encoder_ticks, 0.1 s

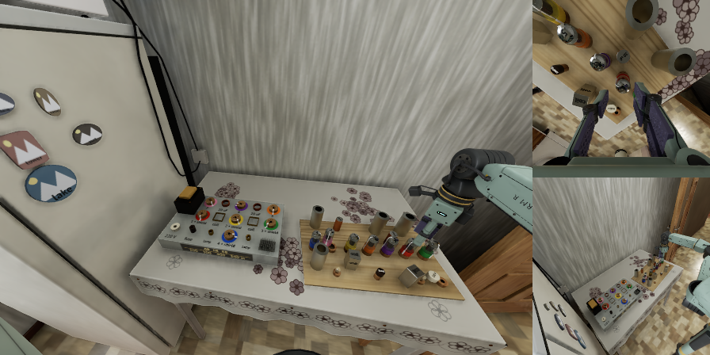R joints 71 110 -93 85 -70 89 -50, 728 -256 121, 0 0 -100, 89 -45 0, 41. Torso joints 570. Base. Head 24 35. Camera 236 35 567, 75 33 -58, 40 -91 0
2855,3298,994,3017,1255,3062,1484,41,570,0,0,2048,2319,2449

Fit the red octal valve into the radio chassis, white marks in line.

2849,3293,989,3014,1251,3058,1485,41,570,0,0,2048,2319,2449
